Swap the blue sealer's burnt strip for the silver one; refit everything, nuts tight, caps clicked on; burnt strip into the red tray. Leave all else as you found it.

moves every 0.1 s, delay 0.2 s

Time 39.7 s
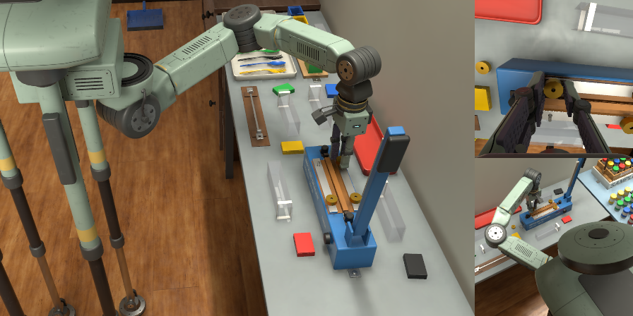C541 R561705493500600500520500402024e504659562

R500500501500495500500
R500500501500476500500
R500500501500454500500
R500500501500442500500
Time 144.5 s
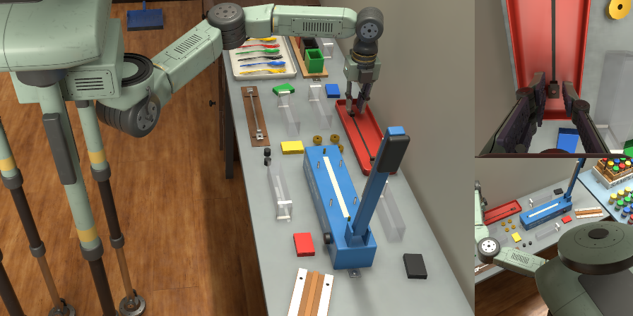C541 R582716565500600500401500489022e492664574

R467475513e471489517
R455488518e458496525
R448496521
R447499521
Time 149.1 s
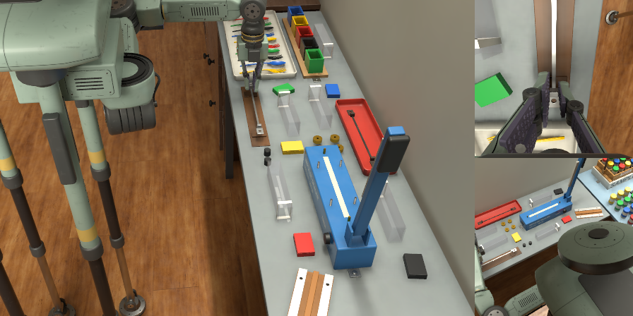C541 R509718591500600500401500490011e419667592

hold
R500495500
R500489500
R500478499
R502469496
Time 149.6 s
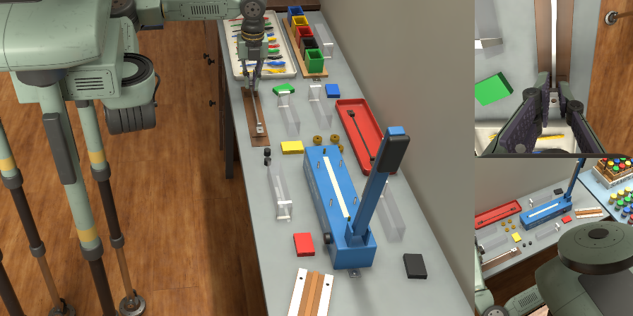C541 R509717591500600500401500490011e420666592

R507466486
R513470474
R519481462
R522490455e528491501
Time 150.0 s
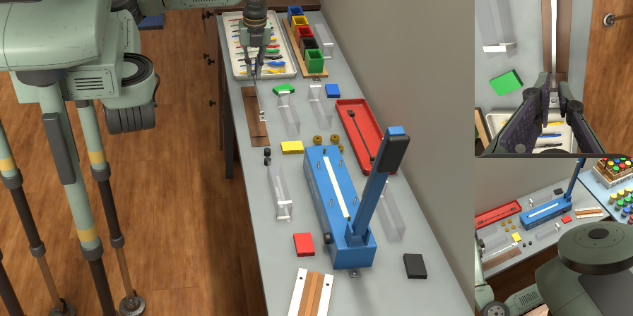C541 R512703585500600500401500490011e424658591

R523495452
R524497451
R524497451
R524497450
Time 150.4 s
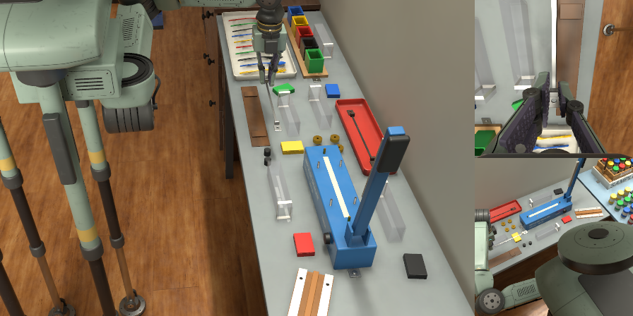C541 R522699565500600501401500490011e437653591

R523496452
R524496451499499500500
R524496451e543492488
R524497451
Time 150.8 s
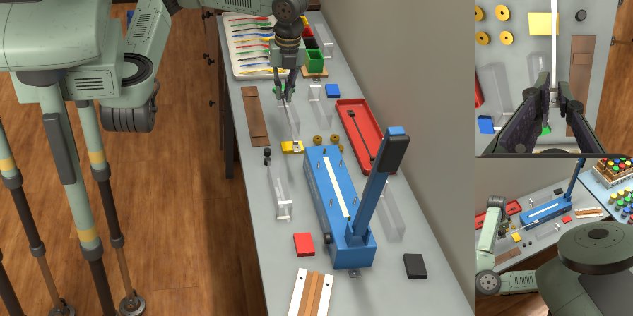C541 R531698546499600500401500490011e449649588

R524496451
R524496452
R524496452e544501480
R523497452e546510479
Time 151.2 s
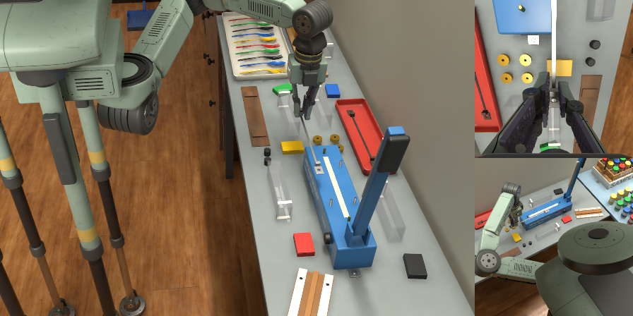C541 R542696523499600500401499489011e472643579

R522499454e542508477
R520501459500500499500
R513508473
R507516485
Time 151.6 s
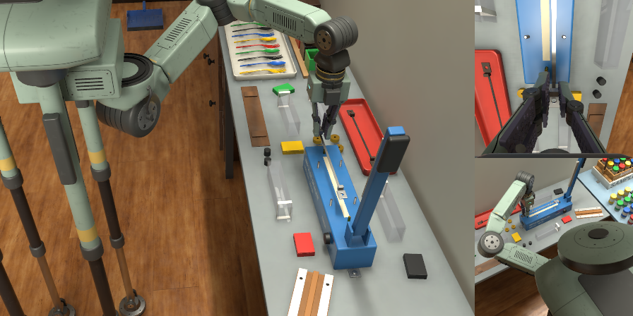C541 R550696505499600500401499489011e487646571

R503517495
R501513499
hold
R500502501
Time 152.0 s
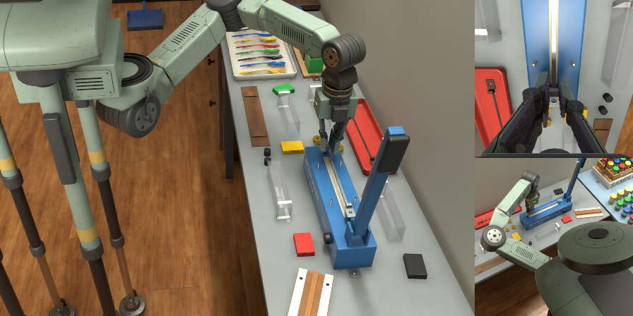C541 R553701499500600500401500489011e494647567

hold
hold
R500502500
R500505500
R500507500
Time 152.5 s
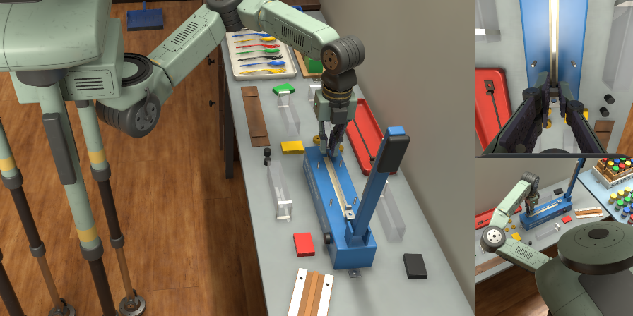C541 R553702500500600500401500489011e494648567

R499506500
hold
hold
R500502500
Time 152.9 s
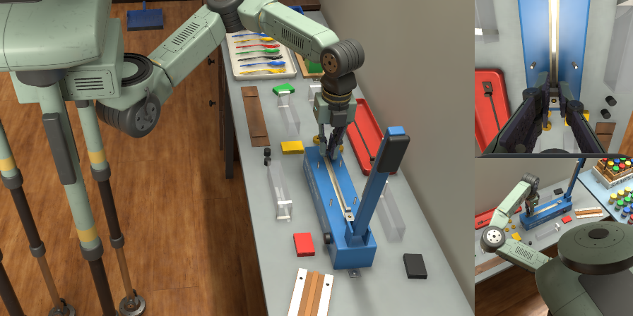C541 R553704500500600500401500489011e494648567

hold
hold
R500503500
R500505500
R500507500
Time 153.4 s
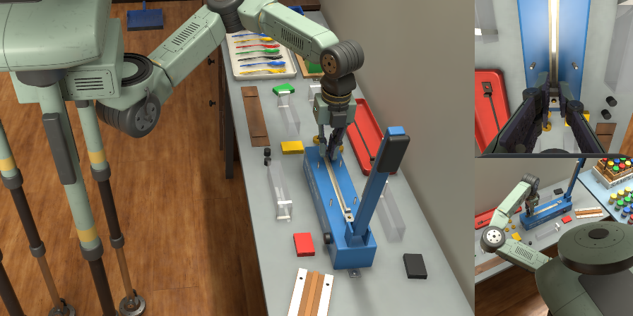C541 R553705500500600500401500489011e494648567

R500508500
R500508500
R500507500
hold
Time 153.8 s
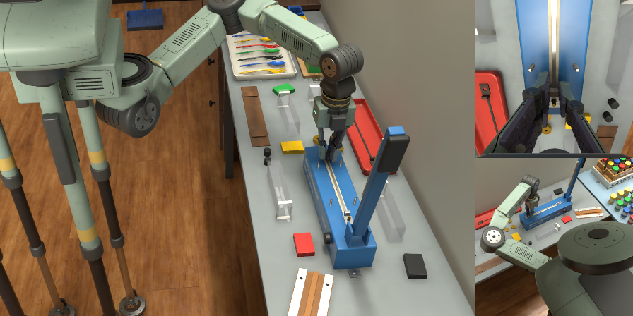C541 R553708500500600500401500489011e494649568

hold
R500502500
R500501500500500500511
R500500500
hold
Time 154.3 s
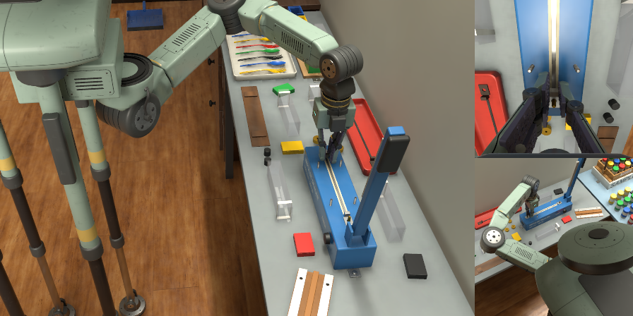C541 R553708499500600500401500489013e494649568

hold
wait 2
R500495500
R500489500
R500482497
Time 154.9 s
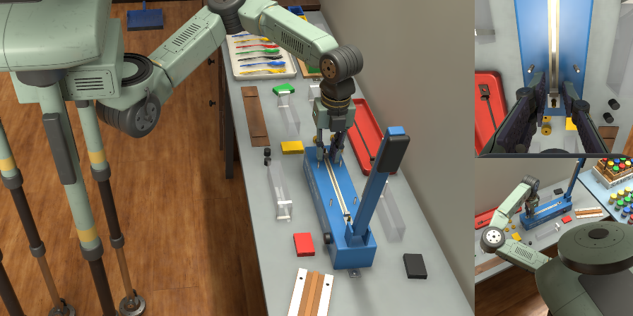C541 R553707500500600500401500489022e494649568

R500479492500500500478
R502485478
R505494464e521497477
R506500453e527500470
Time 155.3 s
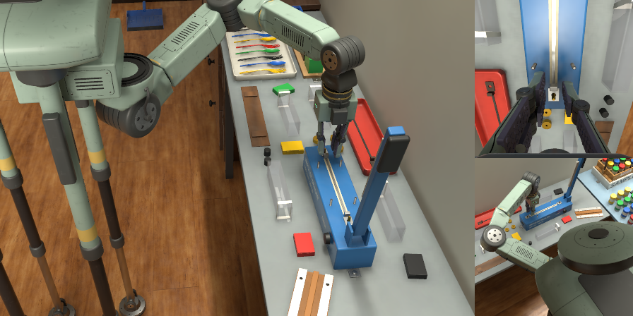C541 R553700497500600500401500489019e495645564

R506501448
R506500446
R507500447
R506500455
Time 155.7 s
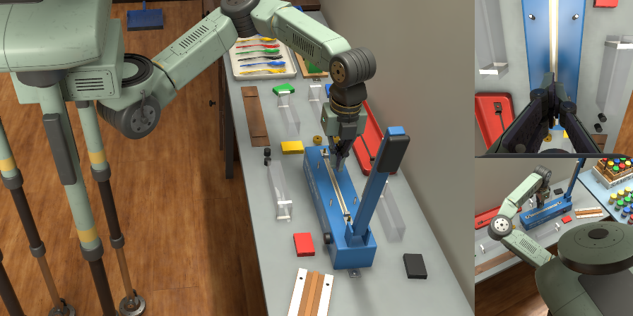C541 R556699477500600500401500489000e507644549

R504500462
R503504473
R502509483
R501512493
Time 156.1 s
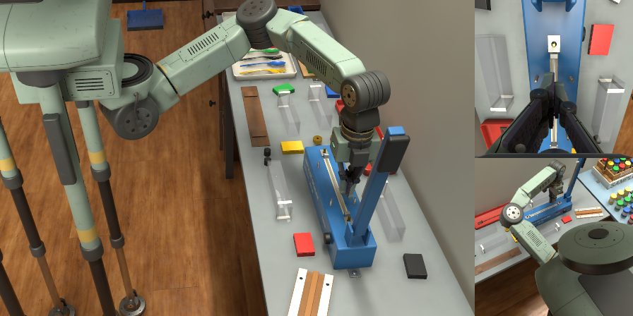C541 R558699460500600501401500489000e513644538

R501510498499500500500
R500505500
hold
hold
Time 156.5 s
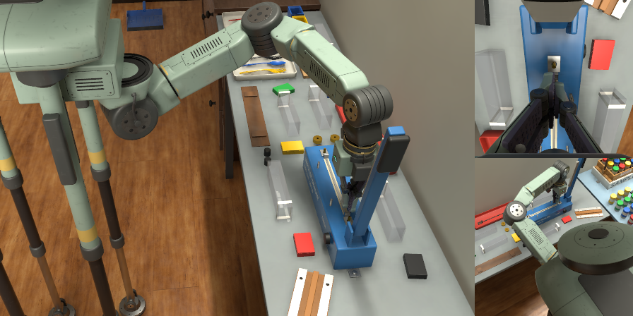C541 R558703455500600500401500489000e515646535

hold
R500503500
R500506500
R500507500
R500506500
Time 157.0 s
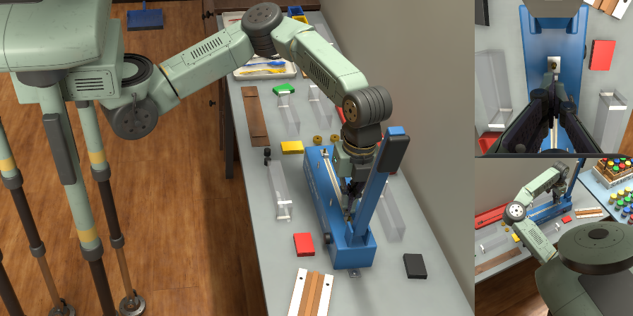C541 R558704456500600500401500489000e515646535

R500504500
hold
hold
R500497500
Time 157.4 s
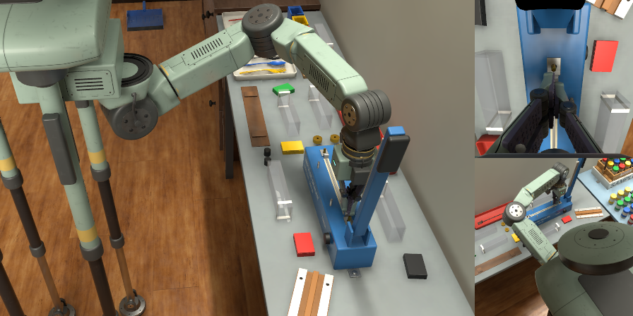C541 R558706456500600500401500489000e515647535

R500491500
R500481501
R498476504e496492502
R492480512500501500500e492494512
R485488523500503500530
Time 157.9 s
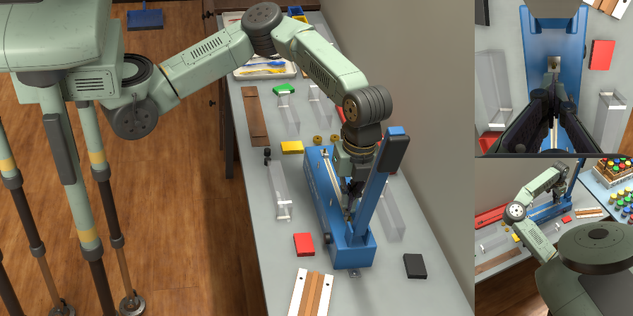C541 R558701456500600500401500489000e514644535

R478497533499504500500
R473502540499505500500
R472505542499505501500
R472505542500505501500
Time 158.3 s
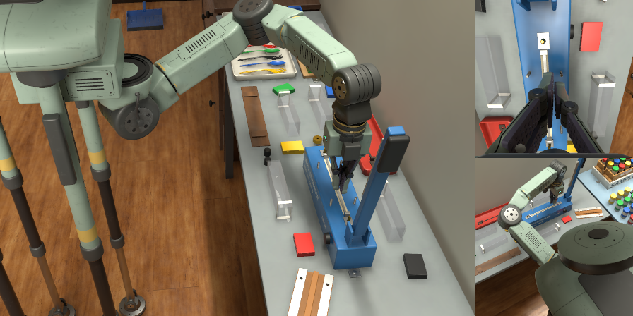C541 R552696465501600499400501492004e509643545

R471505543500505501500e469509541
R471505542499505501500e467512540
R471506543499505501500e464513538
R471505544500505501500e460513536
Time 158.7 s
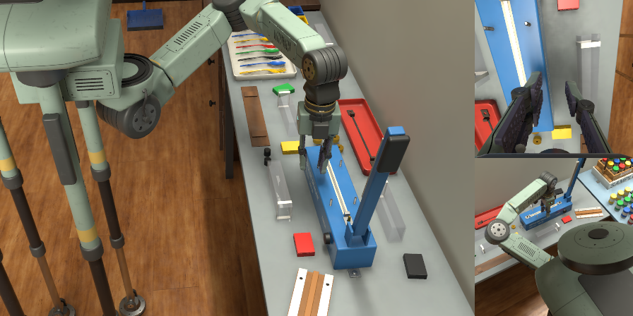C541 R539699485501600498400501501030e493646567

R471505544500505501500
R472507543500505501500
R475516538499505501500
R480525530500504501500
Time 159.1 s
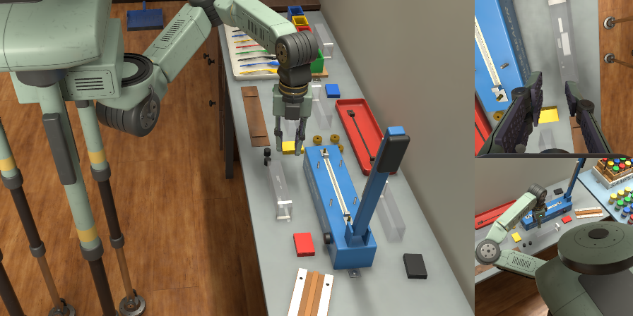C541 R528700501500600497400501507030e479650579

R487532520500503501500
R493534510e491521508
R498527503e499516504
R500517500e501509502
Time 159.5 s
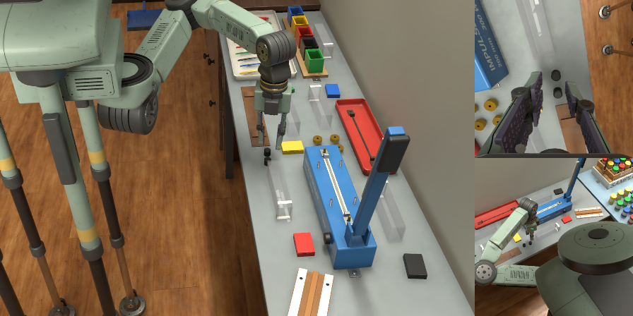C541 R519712515499600496401500513030e464661588

R500507499
hold
R500500500
hold
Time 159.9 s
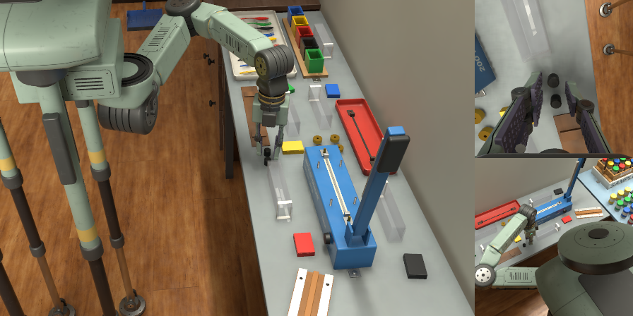C541 R519718515499600496401500514030e464664589

hold
R500503500
R500508500
R500511500
R500512500
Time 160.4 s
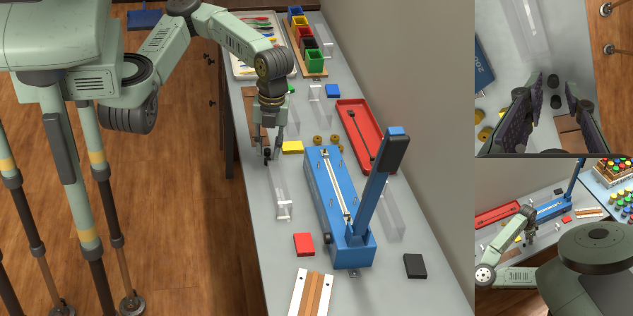C541 R519719515499600496401500513030e464664589

R500511500
R500509501
hold
R500501500
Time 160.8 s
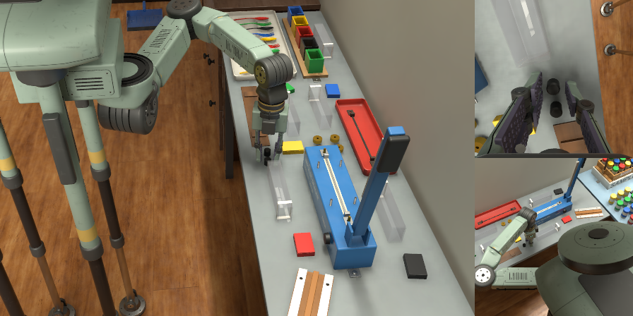C541 R519724515499600496401500513030e465666589

R500500499500500500478
hold
R500500500
hold
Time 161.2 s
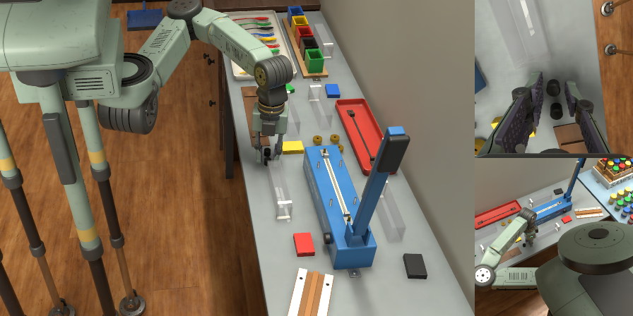C541 R519725515499600496401500513023e465666589

hold
hold
hold
hold
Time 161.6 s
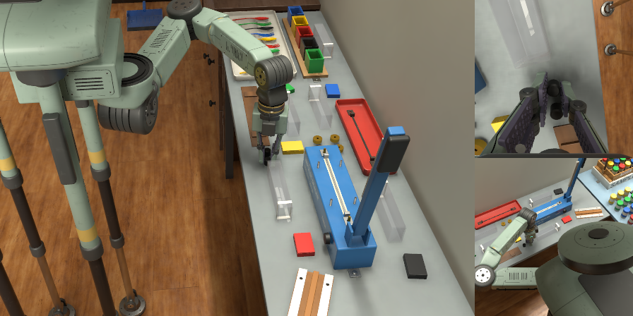C541 R519725515499600496401500513016e465666589

hold
hold
R500494500
R500485500
R500473500
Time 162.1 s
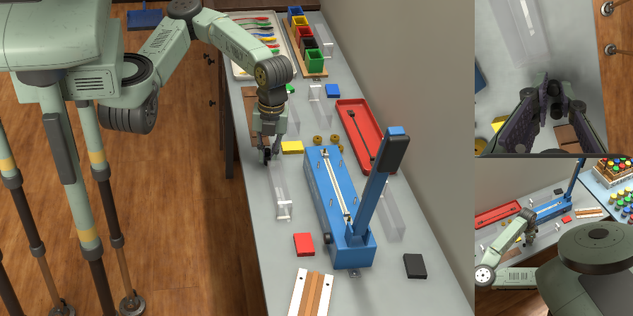C541 R519724515499600496401500513016e465666589

R501463500
R504457495500499500500e506481494
R507459487
R516469473500497500500
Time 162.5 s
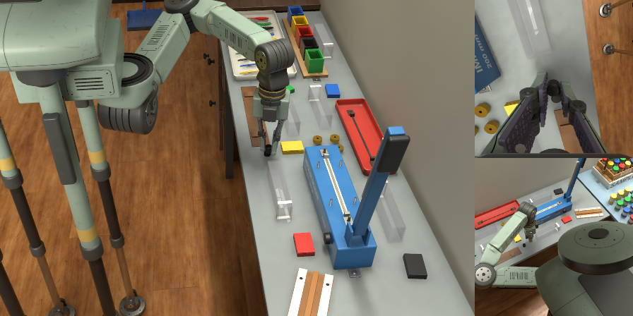C541 R519712515499600496401500513016e464661588

R524479461500496500500
R528489454500495500500
R529493452500495500500e546485466
R530495452500495499500e544489464
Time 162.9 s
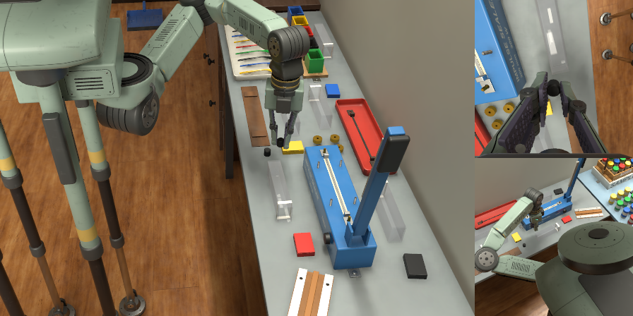C541 R528699500499600496400499508016e480649578

R531496451499495499500
R530496452499494499500
R529495452500494499500
R529495453500495499500
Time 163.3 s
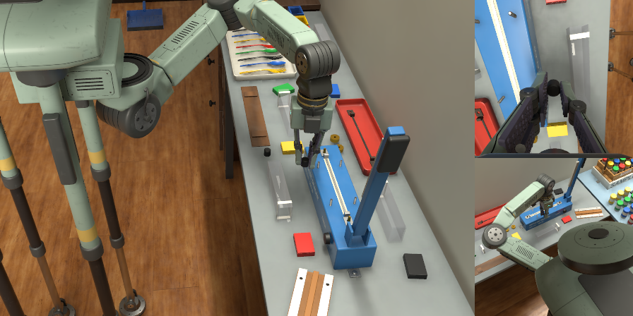C541 R541697479499600496400499500016e499644560

R529496453499495499500e529499456
R529497454499495499500e527502455
R527499458500495499500
R519508470500496499500
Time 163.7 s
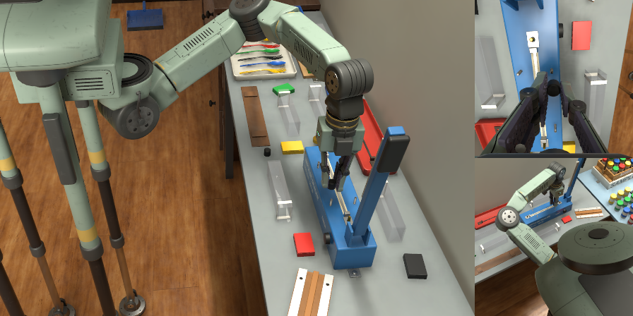C541 R553695458499600496400499492016e511642540

R512517482
R506520493
R502515498
R500508501
